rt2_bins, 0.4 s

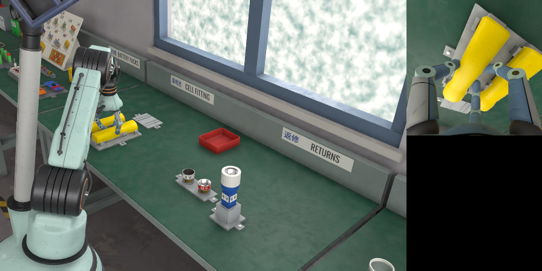R 264 551 48, 1 -1 -100, -23 97 -2, 45, tips 0 -37 146, 21 18 144, -21 17 144. Base. Camera -163 -933 866, 43 76 -49, 88 -48 4

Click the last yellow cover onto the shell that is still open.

0 128 128 120 128 128 128 206 128 129 128 130 127 129 126 127 129 128 128 128
